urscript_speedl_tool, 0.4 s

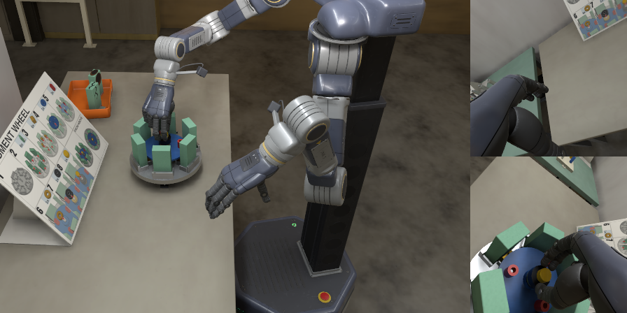R -175 846 1109, -3 100 2, -21 2 -98, 27, tips 15 26 124, 24 67 125, 7 68 126, -10 41 61, -22 40 55. L 33 713 704, 0 100 0, 98 0 22, 96, tips 15 12 123, 21 -106 124, 4 -106 125, -13 -107 122, -28 -104 102. Base. Camera 987, 2 64 77, 100 -4 0

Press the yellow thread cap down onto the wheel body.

speedl(in_tool([-0.003, 0.036, -0.029, -0.02, 0.04, 0.00]), a=5) # right
rq_move(183) # right
set_thumb([0.000, 0.000, 0.000]) # right
set_index([0.000, 0.000, 0.000]) # right
set_middle([0.000, 0.000, 0.000]) # right
set_ring([0.000, 0.000, 0.007]) # right
set_little([-0.001, 0.000, 0.003]) # right
speedl(in_tool([0.000, 0.000, 0.000, 0.00, 0.00, 0.00]), a=5) # left
rq_move(0) # left
set_thumb([0.000, 0.000, 0.000]) # left
set_index([0.000, 0.000, 0.000]) # left
set_middle([0.000, 0.000, 0.000]) # left
set_ring([0.000, 0.000, 0.000]) # left
set_little([0.000, 0.000, 0.000]) # left
set_base([0.000, 0.000, 0.000])
